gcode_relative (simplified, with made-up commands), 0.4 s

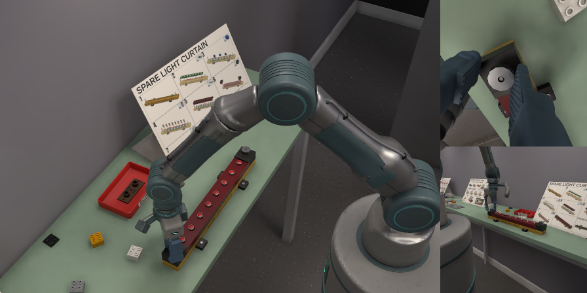R 543 188 66, 0 -1 -100, 69 -73 0, 36. Base. Camera 75 899 1276, 30 -64 -71, -91 -42 0

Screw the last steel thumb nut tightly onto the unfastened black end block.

G91 G1 X5.2 Y9.0 Z0.5 A0.0 B0.2 C41.1 S35.8
